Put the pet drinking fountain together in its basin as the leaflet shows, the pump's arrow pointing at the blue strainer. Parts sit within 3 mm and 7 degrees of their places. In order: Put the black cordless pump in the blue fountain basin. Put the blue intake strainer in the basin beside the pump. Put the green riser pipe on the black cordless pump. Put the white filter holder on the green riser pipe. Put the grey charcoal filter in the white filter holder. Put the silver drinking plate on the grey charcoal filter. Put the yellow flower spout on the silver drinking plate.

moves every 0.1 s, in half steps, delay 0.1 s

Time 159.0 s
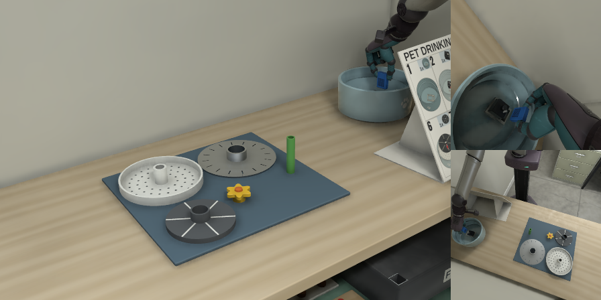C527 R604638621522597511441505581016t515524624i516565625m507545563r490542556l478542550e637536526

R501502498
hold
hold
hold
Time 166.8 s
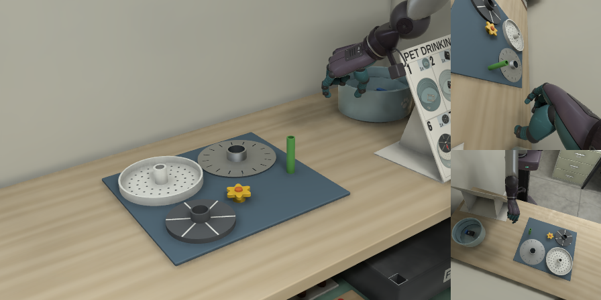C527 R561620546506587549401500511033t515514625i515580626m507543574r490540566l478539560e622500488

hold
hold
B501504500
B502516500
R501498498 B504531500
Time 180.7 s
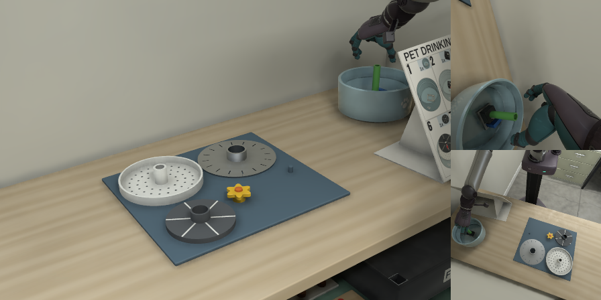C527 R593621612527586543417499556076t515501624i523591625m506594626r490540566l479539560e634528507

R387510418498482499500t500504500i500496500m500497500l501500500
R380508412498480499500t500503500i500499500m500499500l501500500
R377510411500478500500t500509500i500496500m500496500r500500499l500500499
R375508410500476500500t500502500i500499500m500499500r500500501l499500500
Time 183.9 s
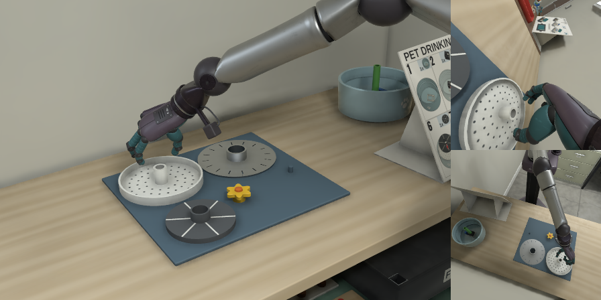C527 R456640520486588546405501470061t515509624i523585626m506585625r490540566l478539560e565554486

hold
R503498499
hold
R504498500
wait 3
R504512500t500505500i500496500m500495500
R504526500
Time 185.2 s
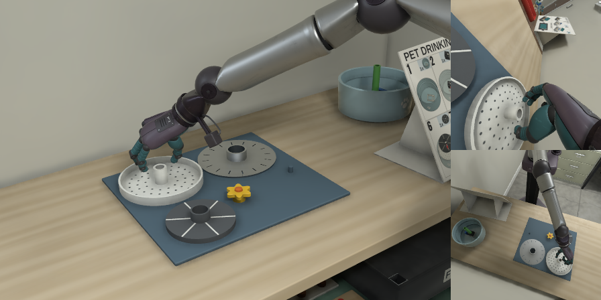C527 R456646520486588546405501470049t515514624i523579626m507578625r490540566l478539560e564559486

R504522497t500504500i500495500m500495500
R503510499t500504500i500495500m500495500
Rt500504500i500495500m500495500
Rt500504500i500494500m500495500
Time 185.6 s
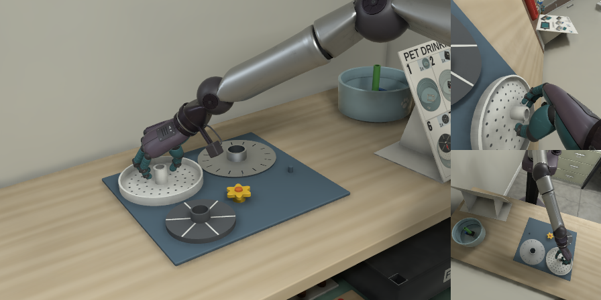C527 R456650520485587546405500470038t515519624i523573626m506572625r490540566l478539560e564561486

Rt500504500i500494500m500495500
Rt500504500i500494500m500495500
Rt500505500i500494500m500495500
Rt500505500i500494500m500495500
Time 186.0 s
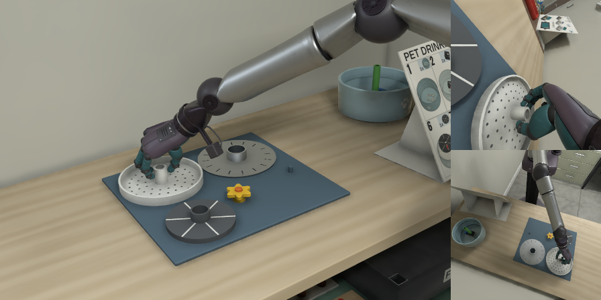C527 R456650520485587546405500470027t515524624i523566626m506566625r490540566l478539560e564561486

Rt499500500i500499500m500495500
Rt501510497i499495498m500496498r500500499l501500499
Rt502522494i499490497m499492496r500500497l501500497
Rt502527492i499488496m499490495
Rt502520494i499491497m499492496r500500497l501500497
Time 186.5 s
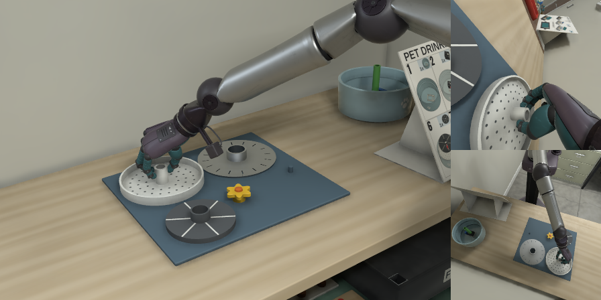C527 R456650520485587546405500470023t515525624i523563625m506564625r490540565l479539559e564561486

Rt501520494i498489496m500490496r500500497l501500497
R504494500r500500497
R506476501i498489497r500500497l500500498
R515456505498500499500r500500497l500500498
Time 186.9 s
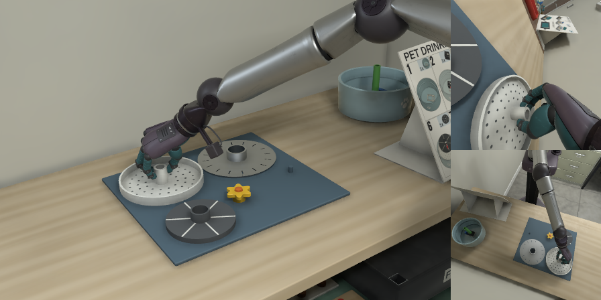C527 R456650520485587546405500470022t515526624i524563625m506564625r490540561l480539555e564560486

R538440523498502499500
R566432542t502520494r500501497l500501498
R593438561500508500500t502523493i498488496m500489496
R610444572500512500500t503525492i498486495m499488495
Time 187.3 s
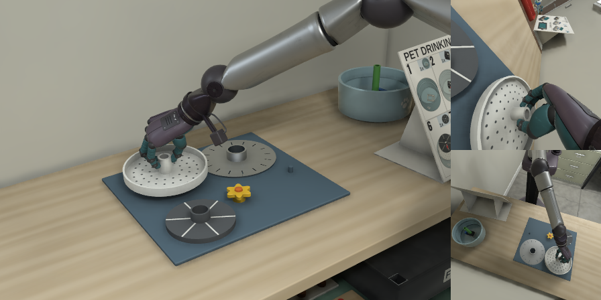C527 R462642524486588546404500471022t515526624i524563626m506564625r491541558l479540552e571550491

R618454578500516500500t503528490i497485495m499486494r499501499l500501499
R621460580500520500500
R622466582499522497500m500487494r499501499l500501499
R622468582499524497500r500501499
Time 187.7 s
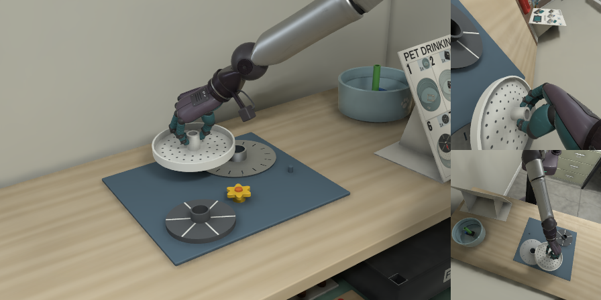C527 R479635536489587547402499479021t515527624i523563626m506563625r490542557l478541551e582537495

R624470583498526499500
R624470583500528500500
R624470583500528500500
R622470582501530498500
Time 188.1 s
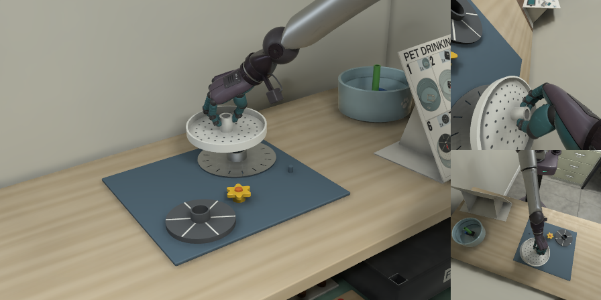C527 R498631548496588548400500492021t515527624i523563626m506563625r490542556l478541551e591528497

R622470582500530500500
R622470582500530500500
R621470584500530500500
R623470585500532500500
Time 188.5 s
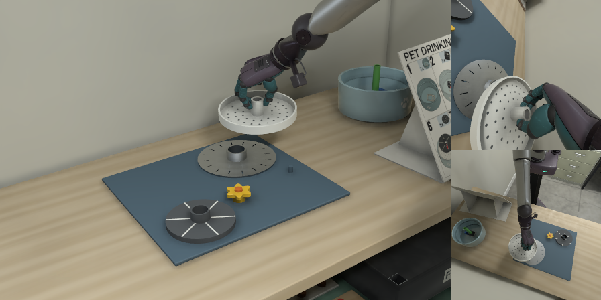C527 R517626561504588548400500508021t515527624i523563626m506563625r490542556l478541551e599522497

R621470584500532500500
R622472582500532500500
R622470582501530498500
R622472582501530498500
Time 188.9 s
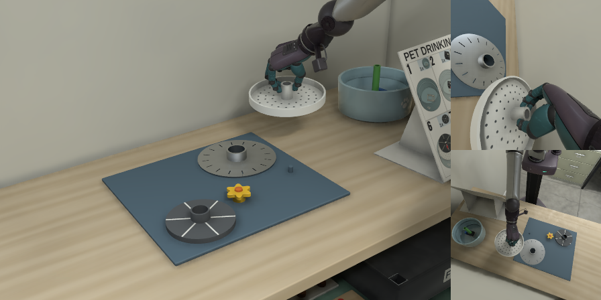C527 R534623572510588547403500523021t515527624i523563626m506563625r490542556l478541551e605519497

R621470584501530498500
R621470584500530500500
R621470584500528500500
R622470582500526500500
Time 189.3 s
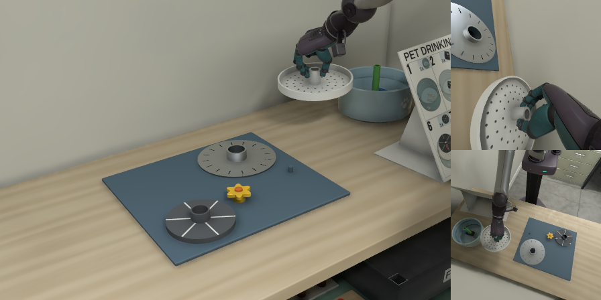C527 R555618587519588544408500540021t515527624i523563626m506563625r490542556l478541551e614517499

R622472582500524500500
R622472582500524500500
R621474584500522500500
R622476582501520498500
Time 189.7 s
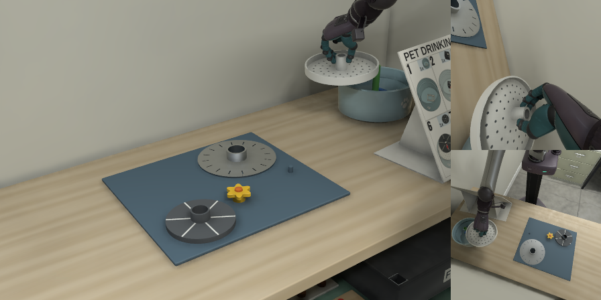C527 R574614599525588541414500552021t515527624i523563626m506563625r490542556l478541551e624519502

R619484581
R614492576502508501500
R591510560502504501500
R565526541
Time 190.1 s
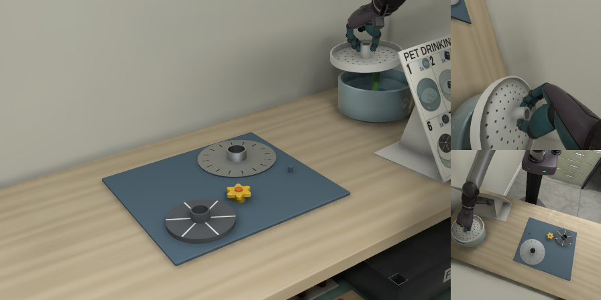C527 R592612612528588539418500558021t515527624i523563626m506563625r490542556l478541551e634526506

R535526519
hold
hold
Rt502527490r500501500l500501500
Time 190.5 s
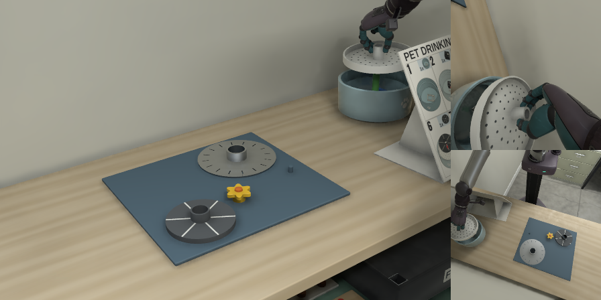C527 R598616616528588539419500558021t515527624i523563626m506563625r490542556l478541551e637530508

hold
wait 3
R497498496
hold
hold
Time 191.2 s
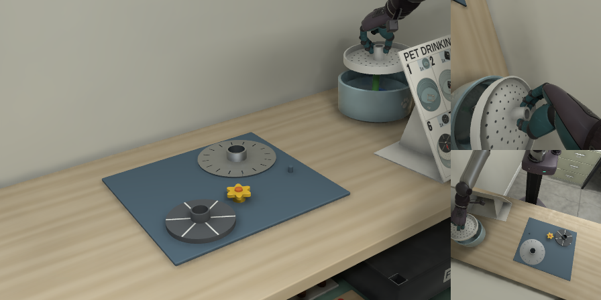C527 R598616616528588539419500558021t515527624i523563626m506563625r490543556l478542551e637530508

hold
R500496496
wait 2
R499498497496500505500
R501500498491500509500
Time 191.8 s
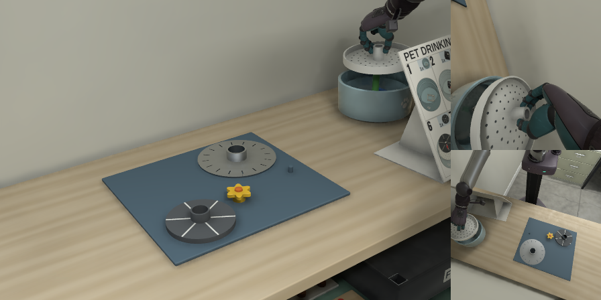C527 R598616615528588539419500558021t515527624i523563626m506563625r490543556l478542551e637530508

R501502498488500510500
R503504499488500510500
R501506498492500507500
R499506497
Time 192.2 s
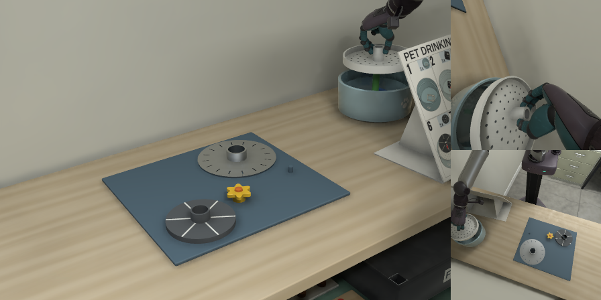C527 R598617615524591535419499558021t515527624i523563626m506563625r490543556l478542551e640532509

R500504496
R500504496
hold
hold
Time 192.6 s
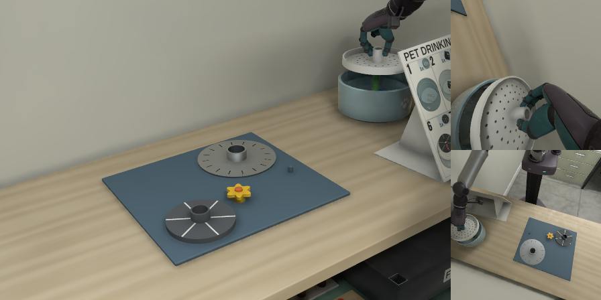C527 R598618615522592533419499558021t515527624i523563626m506563625r490543556l478542551e641534509

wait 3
R499500497
Rt501527490i498484494
R501502498
R501502498502500501500
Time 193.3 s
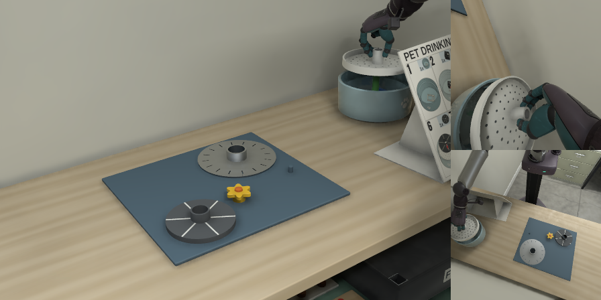C527 R598619615522592533419499558021t515527624i523563626m506563625r490543556l478542551e641534509

hold
R499502497
hold
R499502497
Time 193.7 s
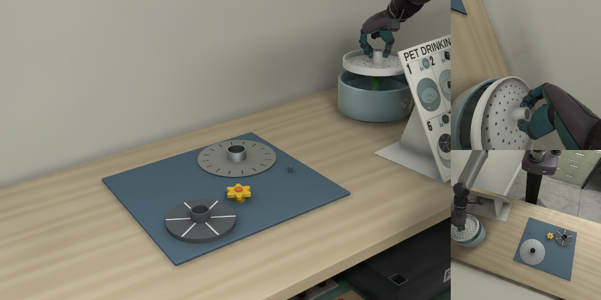C527 R598619615522592533419498558021t514527624i524563625m506563625r490543556l478542551e641535509

hold
R502506496
R502510496t504528491i498486495
R502514496
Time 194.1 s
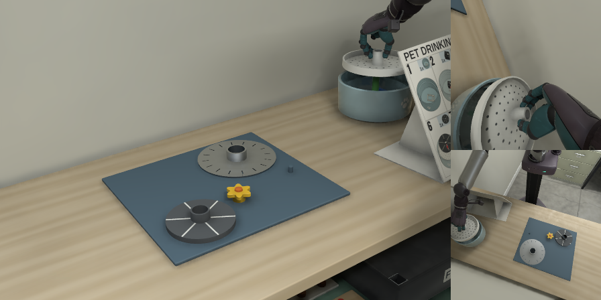C527 R598620615522592534419498558021t513526624i524562625m506563625r490543556l478542551e641535510

R499518497
R499522497
R499498497t505529490m500489495
R502496496
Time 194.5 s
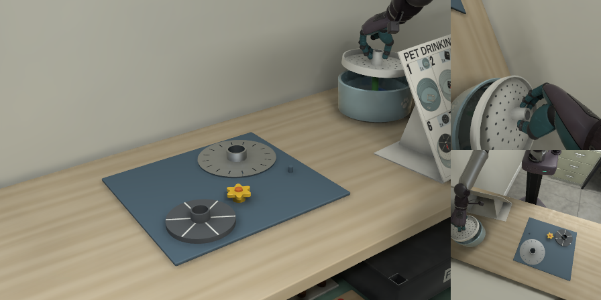C527 R598620616522591534419497558021t514525624i524561625m506562624r490543556l478542551e641536510

hold
hold
hold
hold
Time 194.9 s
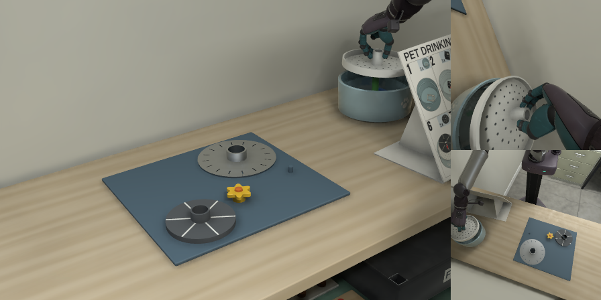C527 R598620616522592534419498558021t514525624i524562625m507562624r490543556l478542551e641535510

R502496496
R499492497
R499490497t505530489m499489496
R499490497
R501490498
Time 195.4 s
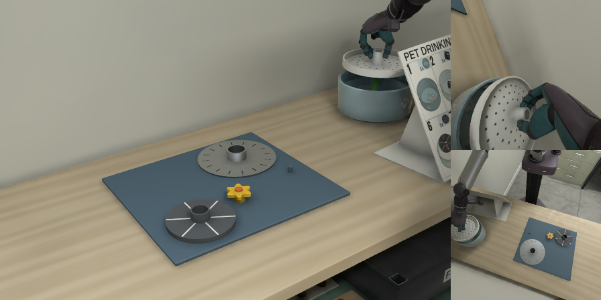C527 R598619616522592533419498558021t515526624i524562625m507563625r490543556l478542551e641535509

R502492496
Rt505528490i497485495m499488495
hold
hold
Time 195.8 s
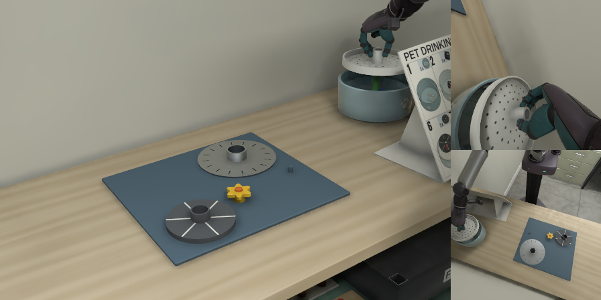C527 R598618616522592534419498558021t515527624i524563625m506563625r490543556l478542551e641534509

hold
R499500497
R499502497501500498500
Rt502528490i497484494
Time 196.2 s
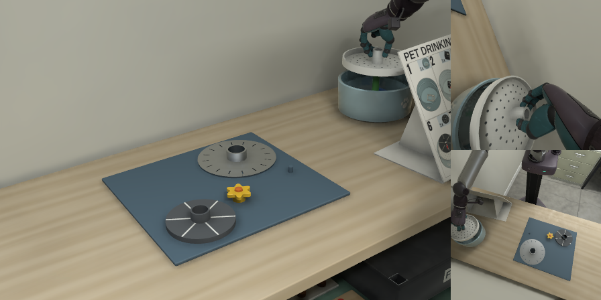C527 R598618616522592533419498558021t517527624i524563626m505562625r490543556l478542551e641534509

R500502496499500497500
hold
R500502496
R499502497
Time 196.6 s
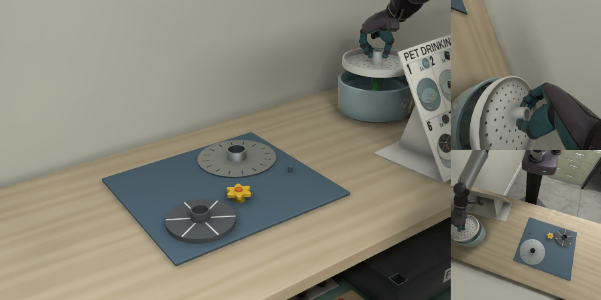C527 R598619615523591533419499558021t517527624i523563626m505562625r490543556l478542551e640534509

R498502499
R498500499t501528490
R499498497
R500498496
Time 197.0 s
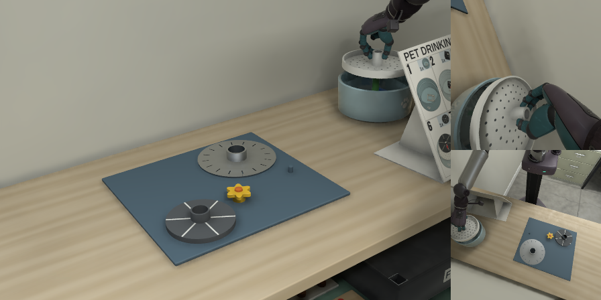C527 R598620615523592533419500558021t516527624i523563625m505563625r490543556l478542551e640535510

R501498494
R503496495
R504496495
R504496497
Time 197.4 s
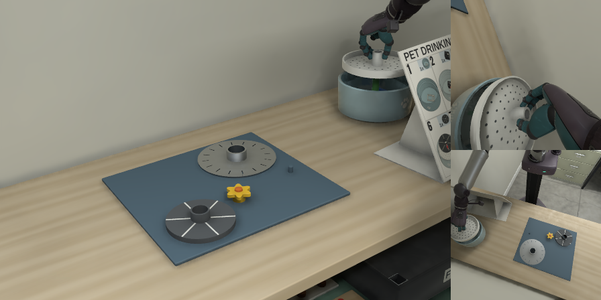C527 R598620615523591533419500558021t515527624i523563625m505563625r490543556l478542551e640535509

R503498499
R500498500
R499498502
hold
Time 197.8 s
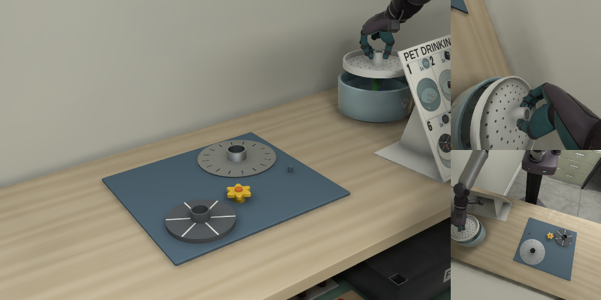C527 R598620615523591533419500558021t515527624i523563625m505563625r490543556l478542551e640535510

R496496498
hold
R498498495
hold
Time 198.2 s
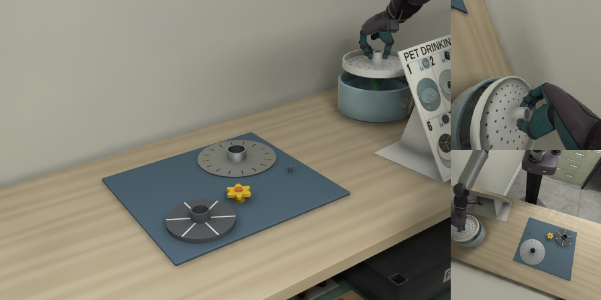C527 R598620616523592533419500558021t515527624i523563625m505563625r490543556l478542551e640535510

R500502496
R502504496
R502508496
R501512498t501528490
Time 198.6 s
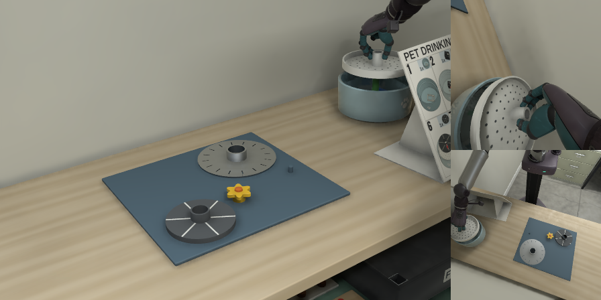C527 R598621615523592533419500558021t515527624i523563625m505563625r490543556l478542551e640535510

R501512498
R499514497
R499512497
R499514497
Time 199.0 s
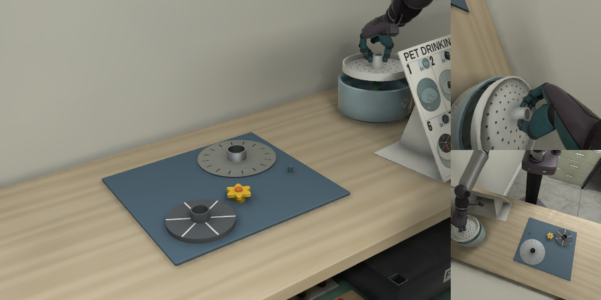C527 R598623616523591533419500558021t514527624i523563625m505563625r490543556l478542551e640537510

R501514498
R501514498
R501512498
R500512496
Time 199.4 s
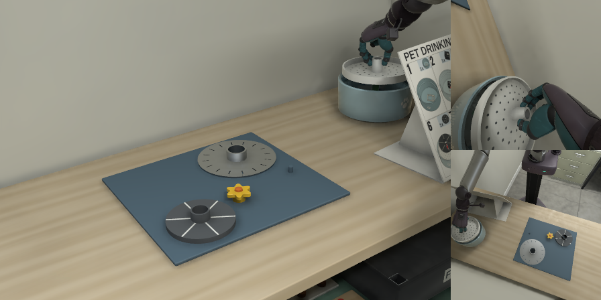C527 R598625616523592533419500558021t514527624i523563625m505563625r490543556l478542551e640538511

R500512496
R500514496
R499514497
R499514497
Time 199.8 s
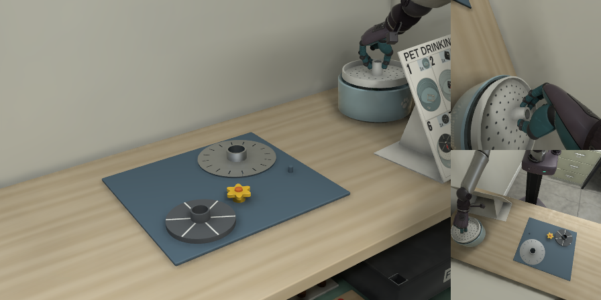C527 R598627615523592533419500558021t514527624i523563625m505563625r490543556l478542551e640539511

R499512497
R499512497
R499512497
R499512497t504527491
